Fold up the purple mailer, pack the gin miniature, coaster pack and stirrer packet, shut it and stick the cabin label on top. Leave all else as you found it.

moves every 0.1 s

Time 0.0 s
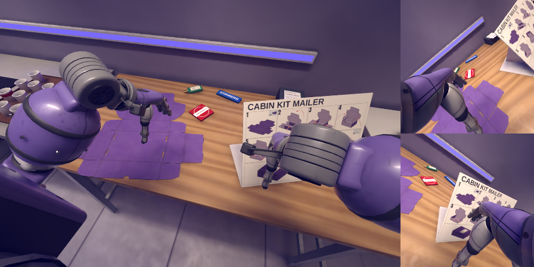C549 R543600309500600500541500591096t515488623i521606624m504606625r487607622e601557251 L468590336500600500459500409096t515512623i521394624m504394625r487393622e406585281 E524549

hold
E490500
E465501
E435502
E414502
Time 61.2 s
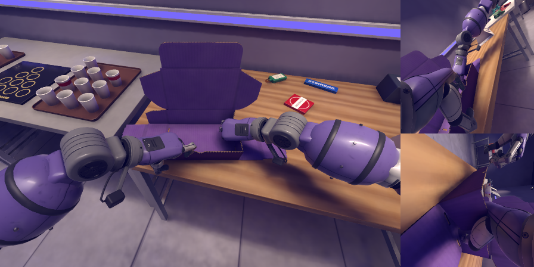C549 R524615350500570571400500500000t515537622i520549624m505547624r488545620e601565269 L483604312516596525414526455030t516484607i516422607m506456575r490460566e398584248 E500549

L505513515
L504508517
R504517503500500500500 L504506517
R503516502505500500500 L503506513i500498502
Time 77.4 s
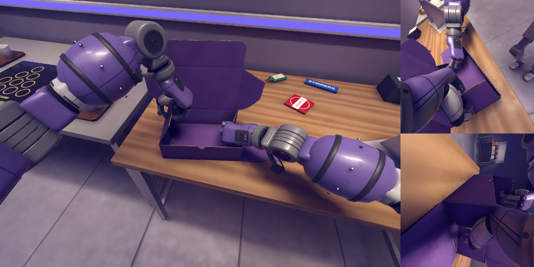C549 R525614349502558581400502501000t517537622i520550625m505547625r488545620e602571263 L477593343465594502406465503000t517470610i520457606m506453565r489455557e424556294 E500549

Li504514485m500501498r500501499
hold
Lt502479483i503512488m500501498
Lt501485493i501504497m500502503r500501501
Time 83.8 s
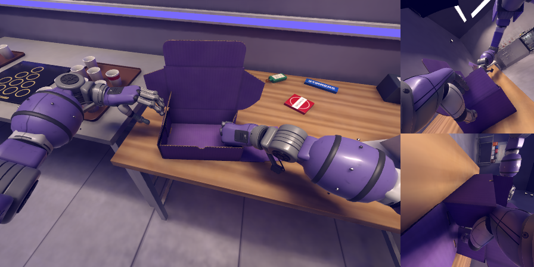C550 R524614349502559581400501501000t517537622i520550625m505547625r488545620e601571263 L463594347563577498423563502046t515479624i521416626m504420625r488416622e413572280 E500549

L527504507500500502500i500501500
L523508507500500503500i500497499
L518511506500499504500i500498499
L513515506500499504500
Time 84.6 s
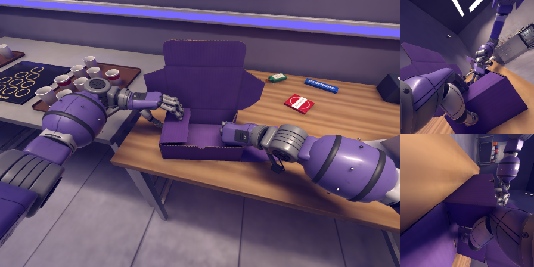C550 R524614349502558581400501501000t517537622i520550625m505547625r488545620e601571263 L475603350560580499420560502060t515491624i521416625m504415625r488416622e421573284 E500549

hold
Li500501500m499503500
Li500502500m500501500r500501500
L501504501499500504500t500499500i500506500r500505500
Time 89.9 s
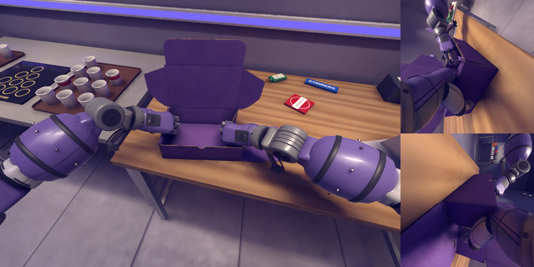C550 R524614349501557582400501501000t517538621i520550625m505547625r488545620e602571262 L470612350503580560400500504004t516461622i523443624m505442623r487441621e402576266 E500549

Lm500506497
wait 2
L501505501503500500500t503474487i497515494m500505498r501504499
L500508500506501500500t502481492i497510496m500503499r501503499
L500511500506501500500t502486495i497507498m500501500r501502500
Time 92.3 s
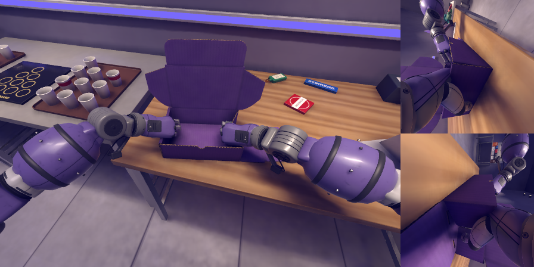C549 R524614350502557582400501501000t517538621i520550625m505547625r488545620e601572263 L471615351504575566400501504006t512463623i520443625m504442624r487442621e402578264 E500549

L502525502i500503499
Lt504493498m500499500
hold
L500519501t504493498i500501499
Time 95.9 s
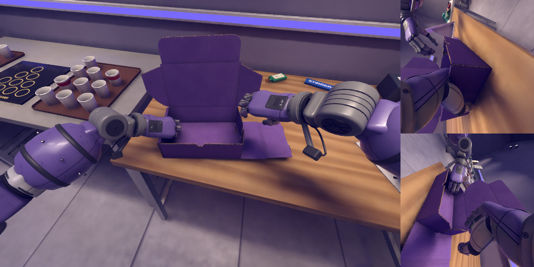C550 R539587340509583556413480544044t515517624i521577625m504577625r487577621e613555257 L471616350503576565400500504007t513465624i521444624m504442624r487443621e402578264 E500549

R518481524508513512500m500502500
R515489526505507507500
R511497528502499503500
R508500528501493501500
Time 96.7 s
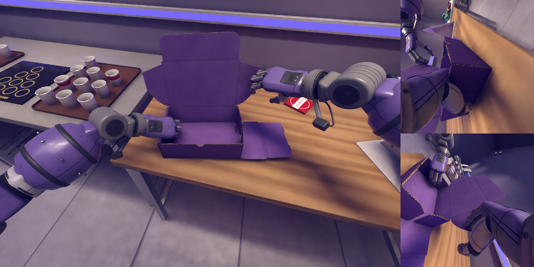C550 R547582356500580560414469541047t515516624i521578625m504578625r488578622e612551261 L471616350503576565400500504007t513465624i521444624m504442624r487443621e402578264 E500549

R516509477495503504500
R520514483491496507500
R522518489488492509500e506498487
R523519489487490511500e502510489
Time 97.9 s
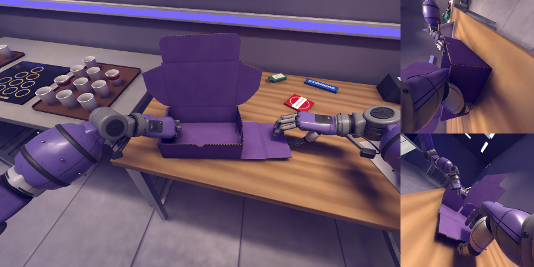C550 R566612339456588519417453530047t515516624i521578625m504578625r488579622e610564255 L471616350503576565400500504007t513465624i521444624m504442624r487443621e402578264 E500549

R485508502501496503500
R483503501502494503500
R488500501501496502500
hold
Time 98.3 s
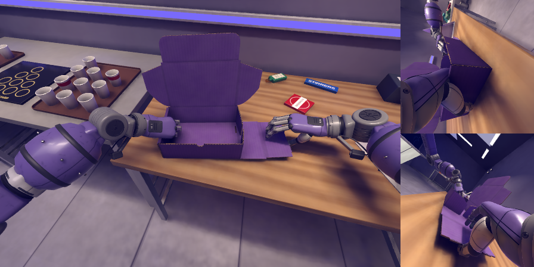C550 R561613339452586518418449525049t515514624i521578625m504578625r488579622e607567257 L471616350503576565400500504007t513465624i521444624m504442624r487443621e402578264 E500549

hold
hold
R499499501500499501500t500501500i500495500m500495500r500494500 Lt501496499i500501500
R499497500500498501500 Lt500501500i500501500
R499494499501497504500t500501500i500495500m500495500 Li500499500m500499500r500499500
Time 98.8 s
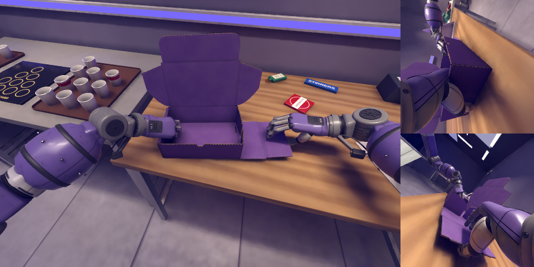C550 R561612339451585517418448523045t514514624i521574625m504574625r488574622e607567258 L471616350503576565400500504008t513466624i521445624m504442624r487443621e402578264 E500549

R500493499502497507500i500495500m500495500r500494499e499501502 Lt500501500i500497500m500498500r500498500
R500495499502497508500i500495500m500495500r500494500 Lt500501500i500496500m500497500r500497500
R500496500501497506500t501501500i500495500m500495500r500494500 L499511500t500502500i500495501m500496500r500496500
R498495500501497504500i500495500m500495500r500495500 L499507501500501500500t501509500i500487501m500491501r500490500
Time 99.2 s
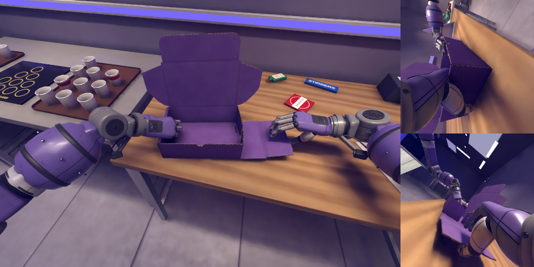C550 R561609338442580517422440518039t514514624i521568625m504568625r488567622e606568259 L471616350503576565400500505014t513469624i520442624m504438624r487439621e402578264 E500549

R497495500500497502500i500495500m500495500r500494500 L500502501496501501500t502514500i500478501m500485501r500489500
R497496500500497501500i500495500m500495500r500494500 L501498501493500501500t502514500i501473501m500486501r500485500
R498497500500497501500i500495500m500495500r500495500 L502494501490500502500i501475500r500489500
R498496500500497500500i500495500m500495500r500494500 L503493500483499505500i501484499m500496500
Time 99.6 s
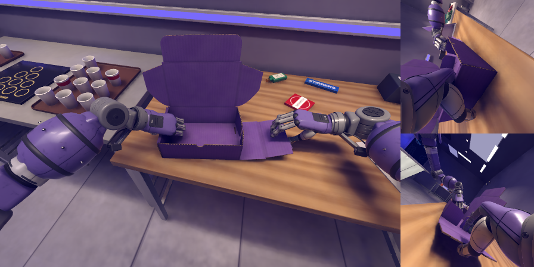C550 R560607337440579515423438515033t515514624i521562626m504562625r488560622e605568260 L472614349501584554400498505049t515483624i521414624m504423625r487423621e403576267 E500549

R498495500500497498500i500494500m500495500r500494500 L504493499477498507500i500498500
R496494500499498497500i500494500m500495500r500494500 L504495498474497508500i500508501
R495493500499498496500i500494500m500495500r500494500 L503499497474497509500i500510501
R494493500499497496500i500494500m500494500 L502503497479498507500i500507501
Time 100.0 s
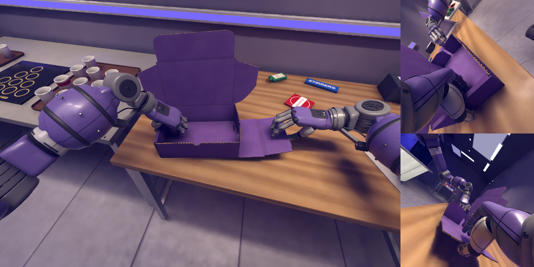C550 R558604337443581512419442512026t515514624i521555626m504556626r488553622e605566261 L472614347489597522401488504048t515484624i521420625m504422625r487422621e412571280 E500549

R494493500500497495500i500494500m500494500 L501508498486499504500
R492493500499497494500t500509500i500497499m500499499r500497500 L499512498491499502500i500502500
R492493501499497494500t501522497i500492496m500498498 L498514498494500501500i501501500
R492493501499497494500t503535491i499486492m501495496 L497513498496500501500i501500501
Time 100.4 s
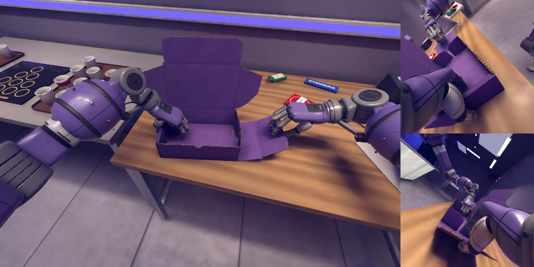C550 R555602338449586509415449509009t515525623i521547623m504552624r487550622e605564263 L473615347489599511401488505046t515484624i520423624m504422625r487422621e417569284 E500549

R491494501499497493500t504539486i499483490m501492495
R491493501499497493500t503528488 Lt500500501i502499502
R491494501500497494500t503529487i498480491m500491497r500497500
R494497501500498496500t504529487i498479490 Li503498501
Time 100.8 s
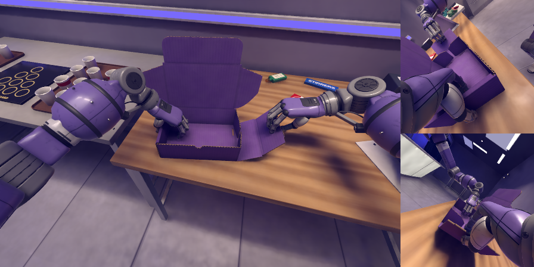C550 R553599338457590506410457506000t515533622i520545624m504546622r487548622e605561265 L473615347489599510401489504047t515485625i520424625m504422625r487422621e417569284 E500549

Rt504530486i498477488m501490497
Rt504533485m501490496 Li503497501
R498502501t504534484m502491496 Li503497501
R496501501500500499500 Li504497501
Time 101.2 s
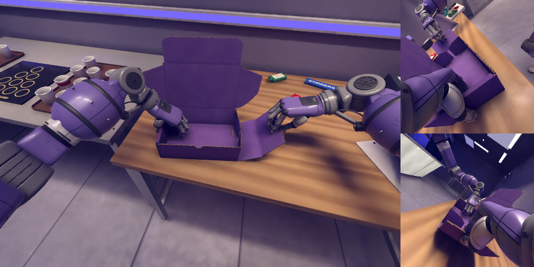C550 R552599338458590506410457506000t516532623i520543623m505544623r488546622e605561265 L473615347489599510401489504047t515484625i520423625m504422625r487422621e417569284 E500549

R486495501499500493500
R475488501499500486500e501485508 Lt500500499
R468485501498500481500e497481515
R465485501498500479500e492481521
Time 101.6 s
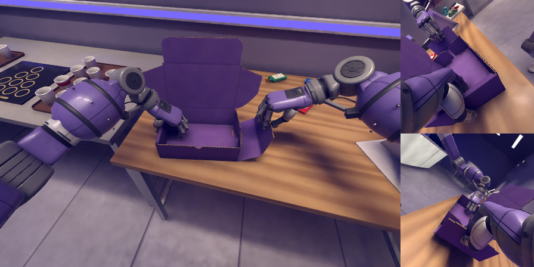C550 R544595338477597504403477507000t515532623i520544623m504544624r487547622e605556269 L473615347489599510401489504047t515484624i521424625m504422625r487422621e417569284 E500549

R461487501498500478500e484482528 Li503496501
R459491502498500476500
R457494502498500476500
R456498502498501476500 Lt500500501i502494502
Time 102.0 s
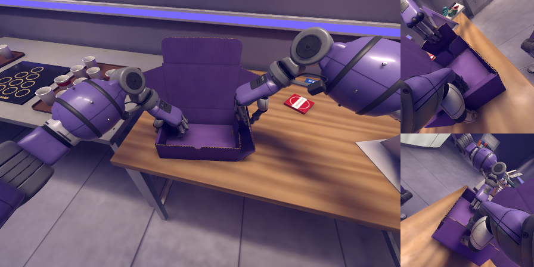C550 R530590339511599502401511507000t515532623i521544623m504545624r487547622e597549281 L473615347489599510401489504047t515485624i522424625m504422625r487422621e417569284 E500549

R456502503499501478500m501490494r501495497
R459506503499501482500
R473507502499500489500 Lt500499500i502493501
hold
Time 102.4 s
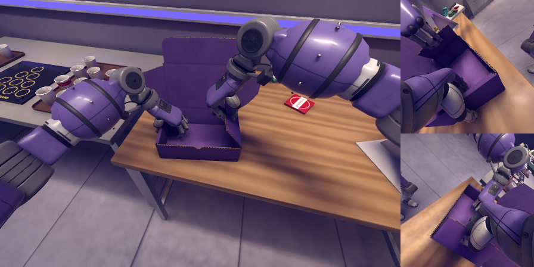C550 R518590339533594501406533508000t515532623i521544623m505545624r487546622e581544293 L473615347489599510401489504047t515485625i521423626m504422625r487422621e417569284 E500549

R499505500
Li502493500
hold
R500504500t503526490i498484491m500492495r501497498
R500500500499500503500t501509497i499494497m500497498r500499500 Li502492501
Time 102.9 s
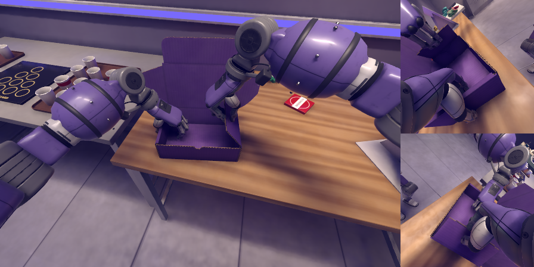C550 R517590339533594501406533508000t515532623i521544623m505545624r487547622e580544293 L473615347489599510401489504047t515484625i521423625m504422625r487422621e417569284 E500549

R502495500500500506500t500499500i500501500m500501500r500501500
R510486500500500513500t500499500r500501500
R518478500501500520500t500499500i500501501m500502500r500502500
R526477500501499523500t500499500i500502501m500503500r500503500e538504474 Li502492501
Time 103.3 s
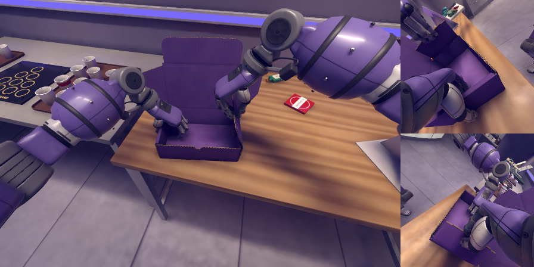C550 R522584339514599502401513508002t515529623i520546624m505547625r487548622e587545289 L473615347489599510401489504047t515484625i521423625m504422625r487422621e417569284 E500549

R531481500502499523500t500496500i500507501m500508500r500508500
R535489500501499521500t500489501i500517502m500519502r500515501 Lt500500499i502491501
R539495499501500518500t500484501i500521501m500523501r500518500
R540500499500500516500t500483501i500520501m499523501r501518500 Li501491501
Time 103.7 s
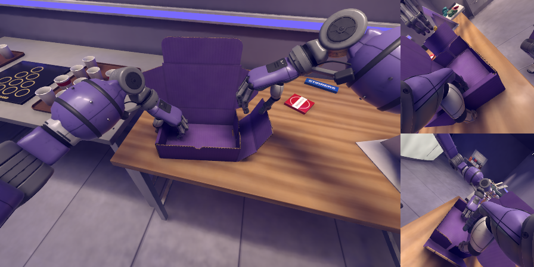C550 R535579338486599505401485507034t515517624i520564626m505567626r487565622e601548277 L473615347489599510401489504047t515484624i521423625m504422625r487422621e417569284 E500549

R540503499500500514500t500483501i500522500m499520500r501517499
R539507499500499512500t500484501i501522500m499518500r500520500 Lt500500501
R539511499500499510500t500484500i501521499m500517499r500516501 Li502490501
R537513499500500508500t500491499r500516500e510503485
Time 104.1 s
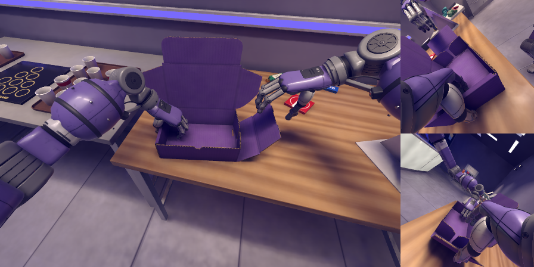C550 R551582337469595505405469506079t515496625i521590626m504590625r488587623e607552269 L473615347489599510401489504047t515484625i521423625m504422625r487422621e417569284 E500549

R536515499500501507500t500498500
R534517499500504506500t500503500m500502500
R533519497500507504500t500504500
R530521496500510502500t500504499
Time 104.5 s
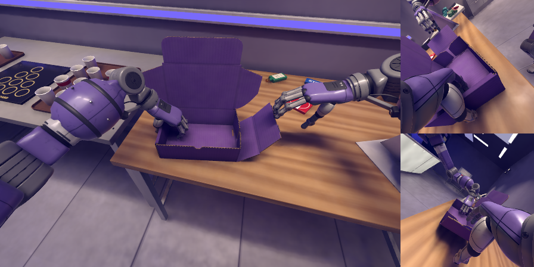C550 R564588336462592508408462512080t515498625i521593625m504594625r488594622e611553262 L473615347489599509401489504047t515484625i521423625m504422625r487422621e417569284 E500549

R528522495500511500500t500502500
R518515497500507500500 Li502489502
R509507499500503500500
R503503500
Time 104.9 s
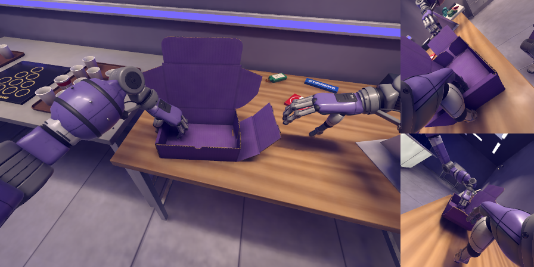C550 R571593335463592512410461520079t515500625i521593625m504594625r488594622e614554256 L473615347489599510401489504047t515484625i521423626m504422625r487422621e417569284 E500549

hold
Li502488500
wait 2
Li502488500
hold
R501500501
hold
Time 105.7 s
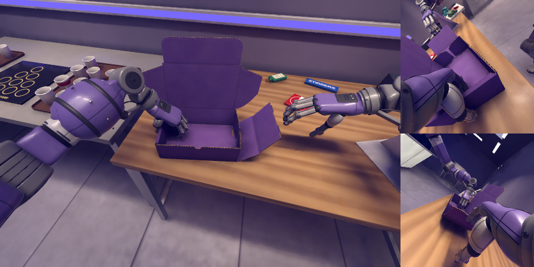C550 R571593335463592511410461520079t515500625i521593625m504594625r488594622e614554256 L472615347489599509401489504047t515484625i521422625m504422625r487422621e417569284 E500549

hold
hold
R489515505501493507500t500504500i500493500m500494500r500495500
R478527508502486513500t500510500m500490500r500490500
R469524508502487515500t500510500i500493500m500495500e473524528 L499513498
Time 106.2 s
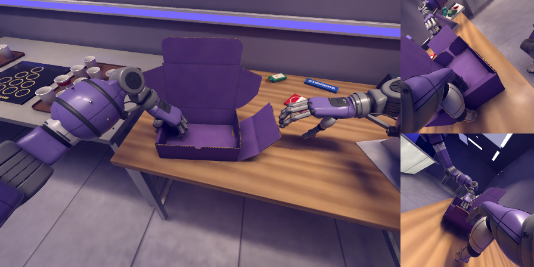C550 R567598336454588509412453511070t515503625i521588625m504589625r488590622e609559261 L472615347489599510401489504047t515484625i521422625m504422625r487422621e417569284 E500549

R467508507501492513500t500503500i500495500m500495500r500496500
R465495506501497511500t500503500r500498500
R463490507501499509500t500503500i500497500 Li502488501
R464489508501500507500t501515499i499491500m500496500
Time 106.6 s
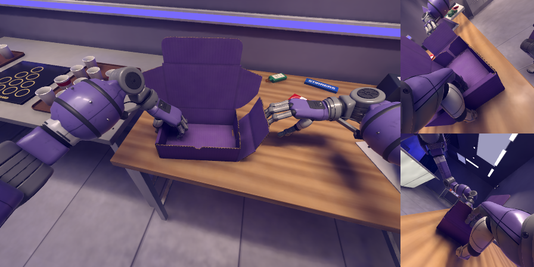C550 R552598338440579507421439504059t515510625i521583625m504584625r488584622e603565267 L472615347489599510401489504047t515484625i521422625m504422625r487422621e417569284 E500549

R466491509500500505500t502526496i499485499m500492499
R466494509t500498500i500502500m500501500e491503509
R465496509
R468498509500500499500m500507501
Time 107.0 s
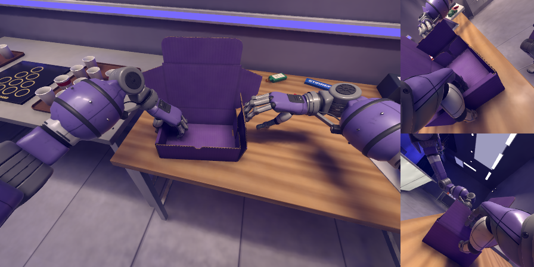C550 R538595342436577507423436504048t515517624i521579625m504581625r488584622e598567270 L472615347489599510401489504047t515484625i521422625m504422625r487422621e417569284 E500549

R471500510500500498500
R475504510500500497500m499500500
R480508509500501497500i500502501
R485513507500501497500
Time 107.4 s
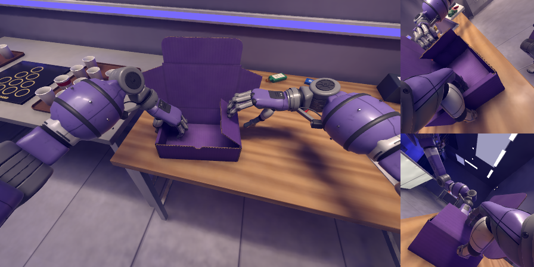C550 R528596345439579507421439504057t515511625i521582625m504583625r488584622e594568274 L472615347489599510401489504047t515484625i521422625m504422625r487422621e417569284 E500549

R488516506500500497500i500502500
R493519505m501500500
R497520504500500501500
R499514502i500499500
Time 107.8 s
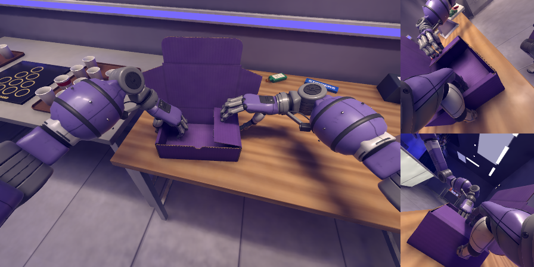C550 R525602347440580507420440504059t515510625i521584625m504585625r488584622e589570276 L472615347489599510401489504047t515484625i521422625m504422625r487422621e417569284 E500549

R499508501m500498500 Li502488500
Rt500504500i500497500m500499500r500495500
Rt501508500i500496500m500498500
hold
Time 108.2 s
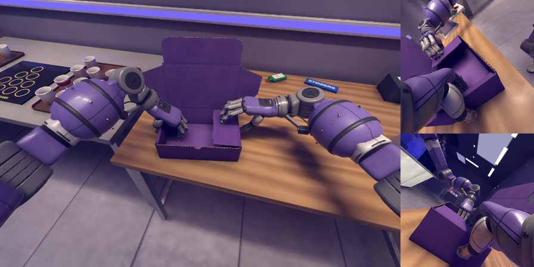C550 R524603347440579507421439504059t515510625i521584625m504585625r488580622e589571276 L472615347489599510401489504047t515484625i521422625m504422625r487422621e417569284 E500549

R499502501499500499500
R499504502499500494500m500498500e502492504
R498507502499499489500
R498508502499499486500i499496500 Li503488501
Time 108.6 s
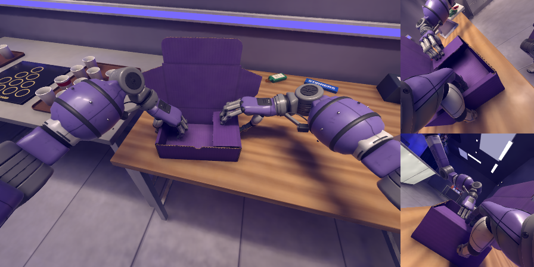C550 R525605347446584506416446504055t516514625i522583625m504584625r488579622e589568278 L472615347489599510401489504047t515484625i521422625m504422625r487422621e417569284 E500549

R498508501499500486500t499503500m500498500
R498507501499500487500t499505500i499494500m500496500r500497500
R500507501500500487500 Li503488502
R500507501502501487500t500506499i500495499m500497499r500496500
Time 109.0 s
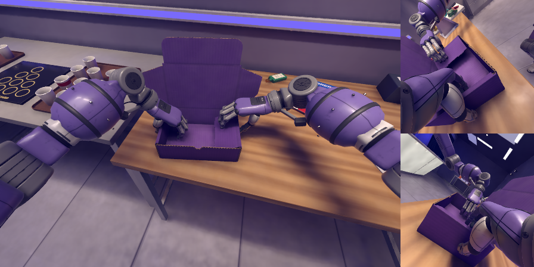C550 R525607347463593505407462504047t515517625i521579625m504580625r488577622e590565280 L472615347489599510401489504047t515484625i521422625m504422625r487422621e417569284 E500549

R501507500503501487500t500506499i500495500m500497500r500496500
R501507500505501487500t500505499i500495500m500497500 Li502488501
R501507500507501488500i500495500m500497500r500497500
R502508499511502489500t500503500i500495500m500497500r500497500 Li502488500
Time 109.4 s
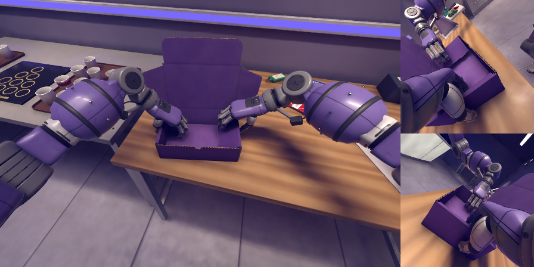C550 R525609347479597512402479503039t515522624i521575625m505577625r488573622e592562280 L472615347489599510401489504047t515484625i521422626m504422625r487422621e417569284 E500549

R503508498514502489500t500503500m500497500e516492491
R503508497516502489500t500504500r500498500
R503506498517503490500t500504500i500496500m500497500r500497500
R503506498517503491500t500504499i500495499
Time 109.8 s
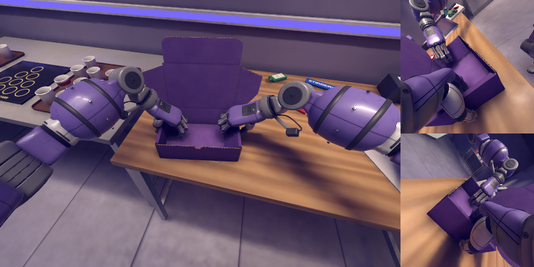C550 R527611347494594533400493504032t515526624i521573625m505574625r488570622e598559276 L472615347489599510401489504047t515484625i521422626m504422625r487422621e417569284 E500549

R502505499514502493500t500505499i500494499m500497499r500497500
Rt501506499i500494499m500497499r500497500
Rt501505499i500494499m500497499 Li503488500
Rt500506499i500493499m500497500
